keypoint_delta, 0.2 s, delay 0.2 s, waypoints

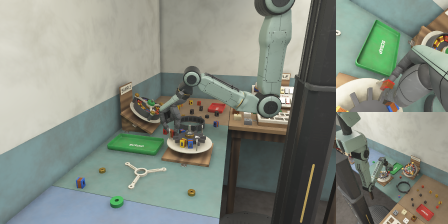R 16 416 988, 14 99 -9, -85 16 50, 8, tips 20 38 148, 21 75 149, 8 54 76, -14 51 68. Base. Camera 512, 0 32 95, 100 0 0

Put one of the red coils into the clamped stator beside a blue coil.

R503500497494502505507499498t501505499i501495499m500500500r500500500
